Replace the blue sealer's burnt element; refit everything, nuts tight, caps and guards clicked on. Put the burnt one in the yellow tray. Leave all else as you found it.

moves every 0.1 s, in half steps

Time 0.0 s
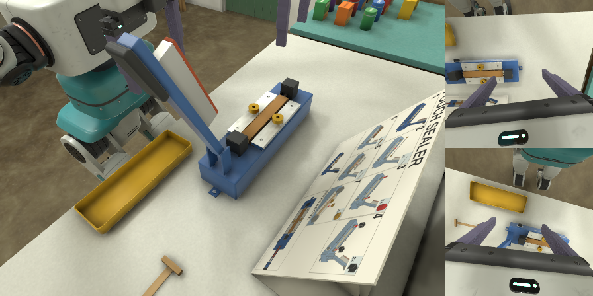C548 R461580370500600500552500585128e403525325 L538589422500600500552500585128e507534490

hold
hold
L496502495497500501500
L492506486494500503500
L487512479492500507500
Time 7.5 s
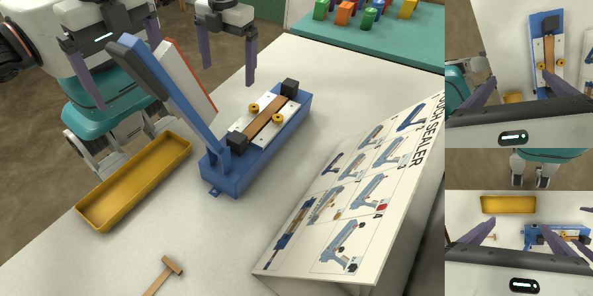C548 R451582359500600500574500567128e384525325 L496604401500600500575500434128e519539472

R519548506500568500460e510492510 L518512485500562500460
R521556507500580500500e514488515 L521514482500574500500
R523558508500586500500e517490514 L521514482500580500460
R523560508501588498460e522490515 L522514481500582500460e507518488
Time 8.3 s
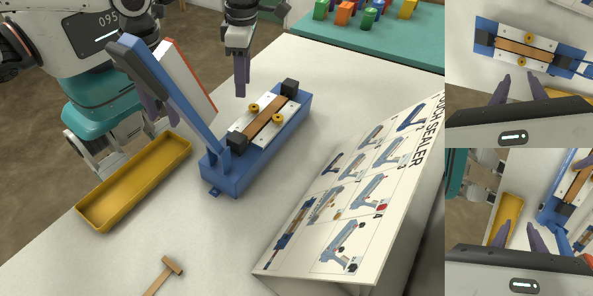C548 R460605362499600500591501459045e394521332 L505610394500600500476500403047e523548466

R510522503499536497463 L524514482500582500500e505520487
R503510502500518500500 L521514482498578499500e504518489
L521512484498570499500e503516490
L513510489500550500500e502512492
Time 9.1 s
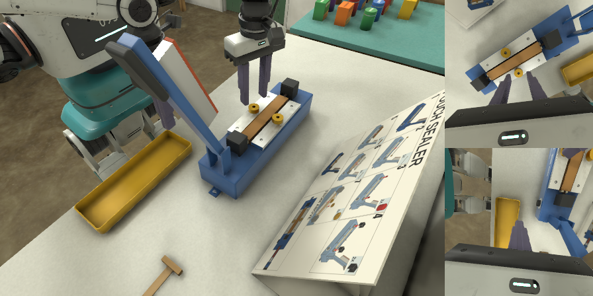C548 R461610362500600500579500438000e396520334 L511614388500600500413500451043e524553462

L500510500
L502522501
L502532501498500499500
L500536500
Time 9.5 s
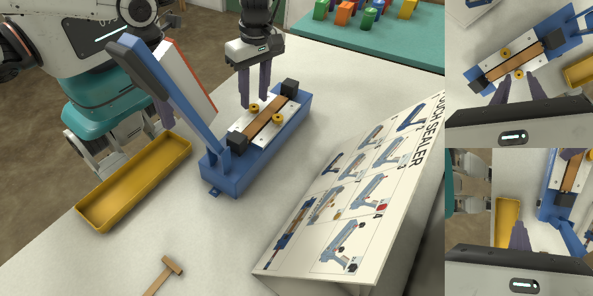C548 R461610362500600500579500438000e396520333 L512618388500600500413500451043e524555463

L500530500
L500520500
L500510500
hold
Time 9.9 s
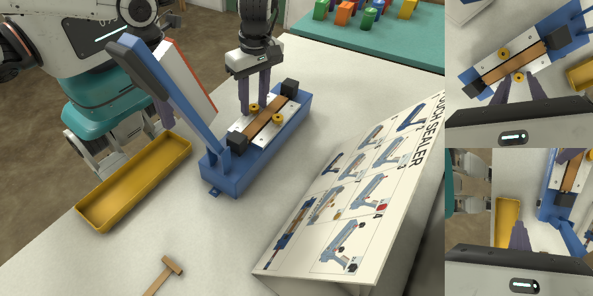C548 R461610362500600500579500438000e396520333 L512623388500600500413500451043e525557463

hold
L500500500500500500460
L500500500500500500460
L500500500500500500460
hold
L500500500500500500474
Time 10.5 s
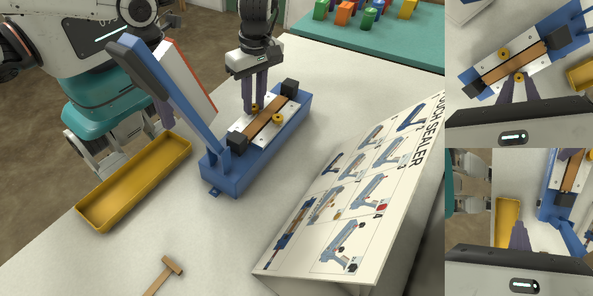C548 R461610362500600500579500438000e396520333 L512624388500600499413500451026e525557463

hold
L500500500500474500500
L500500500500430500500e498492499
L500500500500400500500
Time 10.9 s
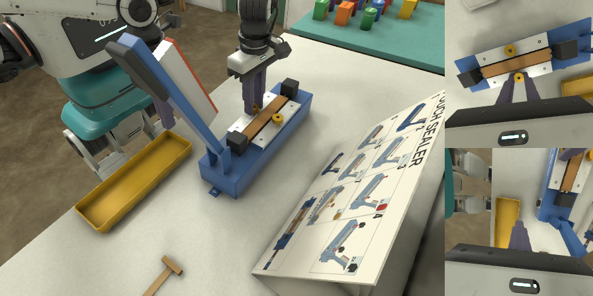C548 R461610362500600500579500438000e396520334 L512624388501600500435500424026e525556463

L500500500500392500500e497486498
L500500500500390500500
L500500500500390500500
L502500501500392500500e496484502
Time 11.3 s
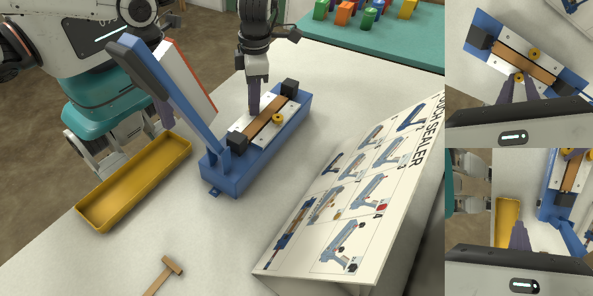C548 R461610362500600500579500438000e396520333 L512623388501600500513500401026e524554462

L502500501500392500500
L501500503500390500500
L501500503500390500500e497488501
L499500502500390500500
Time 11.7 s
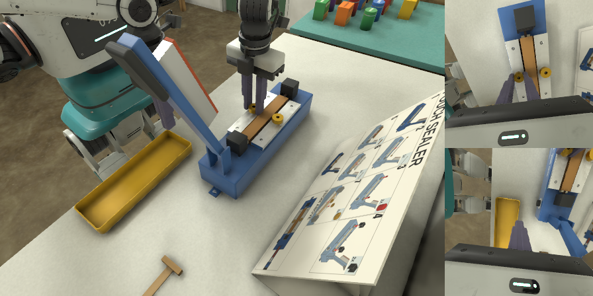C548 R461610362500600500579500438000e396520333 L512623388500600500582500443026e523551462

L499500502500390500500e496486500
L499500502500390500500
L499500502500390500500e495484502
L499500502500390500500
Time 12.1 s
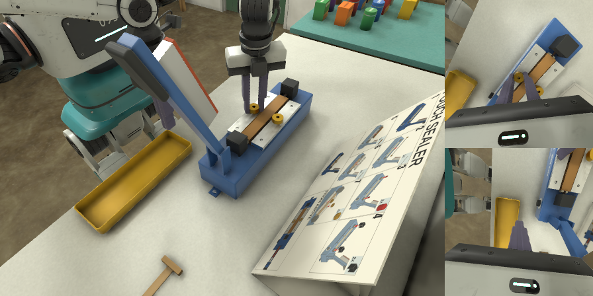C548 R461610362500600500579500438000e396520333 L512623388500600501597500524026e522548462

L499500502500390500500
L499500502500416500513e496486502
L499500502500460500500
hold
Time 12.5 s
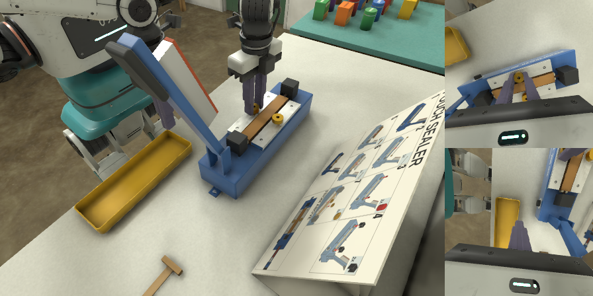C548 R461610362500600500579500438000e396520333 L512623388500600500574500567026e522546462

hold
hold
hold
L497500498
L492498493
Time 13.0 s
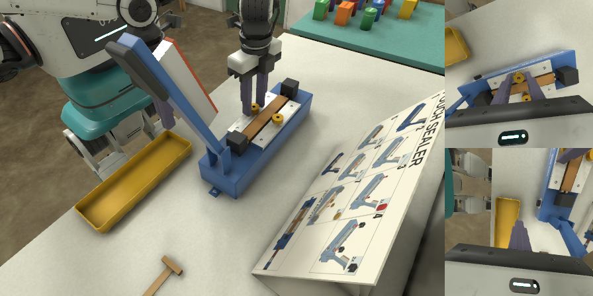C548 R461610362500600500579500438000e396520333 L512623388500600500574500567039e522546462

L486498497
L481500510
L475500516
L467500509
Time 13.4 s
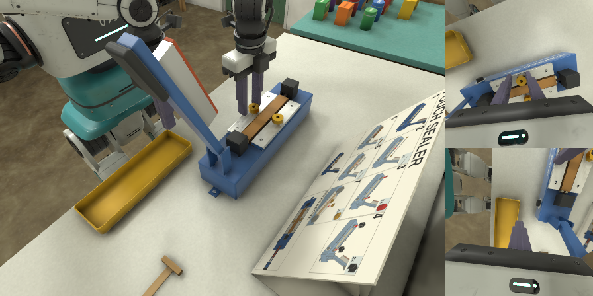C548 R461610362500600500579500439000e396520333 L508623390500600501574499567039e521545463

L464500495
L467500481
L479500472
L490500469
